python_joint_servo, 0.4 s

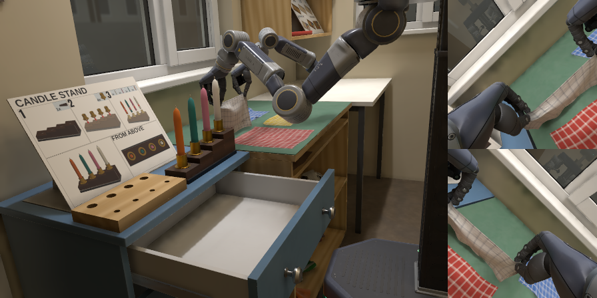R joints 14 56 -47 83 23 -88 31, 605 -74 902, 1 0 -100, 99 10 1, 0, tips 15 35 123, 23 46 124, 6 44 123, -10 43 56, -22 42 51. L joints 18 52 -36 82 25 -87 12, 617 133 903, 1 -1 -100, -98 21 -1, 0, tips 16 -34 123, 23 -47 125, 6 -45 124, -10 -43 56, -22 -42 51. Torso joints 506. Base. Camera 16 1287 1121, 43 -85 -29, -90 -43 -8
right.servo_j([0.244, 0.984, -0.820, 1.448, 0.402, -1.537, 0.549])
right.gripper.move(0.000)
right.move_thumb(0.015, 0.035, 0.123)
right.move_index(0.023, 0.046, 0.124)
right.move_middle(0.006, 0.044, 0.123)
right.move_ring(-0.010, 0.043, 0.056)
right.move_little(-0.022, 0.042, 0.051)
left.servo_j([0.308, 0.912, -0.627, 1.440, 0.438, -1.512, 0.212])
left.gripper.move(0.000)
left.move_thumb(0.016, -0.034, 0.123)
left.move_index(0.023, -0.047, 0.125)
left.move_middle(0.006, -0.045, 0.124)
left.move_ring(-0.010, -0.043, 0.056)
left.move_little(-0.022, -0.042, 0.051)
torso.move(0.506)
base.move(0.000, 0.000, 0.000)

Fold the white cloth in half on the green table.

right.servo_j([0.240, 0.983, -0.840, 1.352, 0.404, -1.442, 0.532])
right.move_thumb(0.018, 0.063, 0.111)
right.move_index(0.018, 0.033, 0.118)
right.move_middle(0.004, 0.033, 0.116)
left.servo_j([0.299, 0.918, -0.654, 1.336, 0.443, -1.413, 0.199])
left.move_thumb(0.019, -0.061, 0.112)
left.move_index(0.018, -0.032, 0.117)
left.move_middle(0.004, -0.033, 0.116)
left.move_little(-0.021, -0.042, 0.051)
torso.move(0.505)
